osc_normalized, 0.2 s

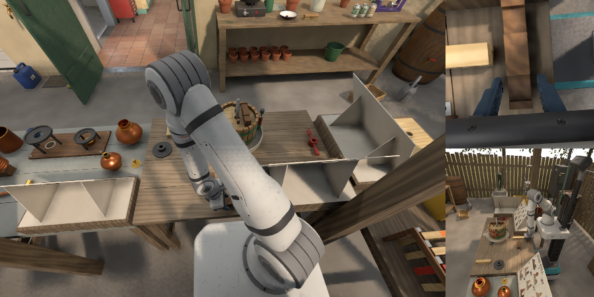R 300 106 27, 0 -38 -93, -100 -1 0, 46. Base. Head -5 53. Camera -3 144 819, 60 -5 -80, -8 -100 0

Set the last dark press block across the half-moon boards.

[0.000, 0.000, -0.005, 0.000, 0.000, 0.000, 0.17, 0.000, 0.000, 0.000, 0.000, 0.000]
